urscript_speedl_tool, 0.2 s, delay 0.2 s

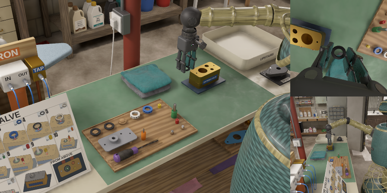R 203 886 1416, 0 100 0, -80 -1 -61, 40. Base. Camera 1043, 2 60 80, 100 -3 0

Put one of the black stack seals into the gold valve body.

speedl(in_tool([-0.007, -0.204, 0.038, 0.00, 0.00, 0.00]), a=5)
rq_move(174)
set_base([0.000, 0.000, 0.00])
